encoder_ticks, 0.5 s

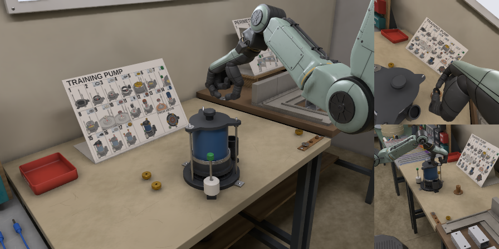R joints 15 7 110 18 -84 -23, 588 -49 206, -1 4 -100, 98 21 0, 6, tips 22 37 129, 24 72 130, 8 52 82, -13 50 72. Torso joints 820. Base. Camera -97 508 516, 78 -48 -40, -54 -84 -6
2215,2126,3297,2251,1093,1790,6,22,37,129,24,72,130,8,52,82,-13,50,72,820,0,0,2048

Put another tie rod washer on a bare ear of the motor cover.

2125,2148,3273,2219,1111,1862,0,22,39,128,24,69,129,8,52,82,-13,50,72,820,0,0,2048
